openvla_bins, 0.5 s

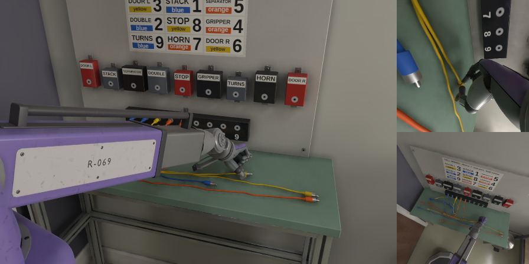R 150 134 1028, 61 74 29, 8 -42 90, 0, tips 18 36 103, 19 59 103, 7 33 70, -8 29 65, -17 31 57. Base. Camera 1367, -1 -91 -42

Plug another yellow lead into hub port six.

128 128 128 128 128 128 14 128 123 129 127 134 129 128 128 135 127 129 135 128 129 136 128 128 128
